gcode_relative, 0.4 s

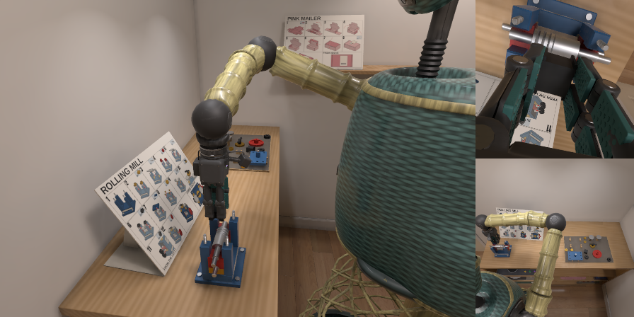R 413 327 210, 0 -1 -100, -42 91 -1, 31. Base. Camera 43 771 624, 51 -74 -44, -83 -56 -1

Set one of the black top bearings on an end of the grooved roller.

G91 G1 X-23.0 Y38.2 Z-6.0 A0.1 B0.3 C0.7 S20.1
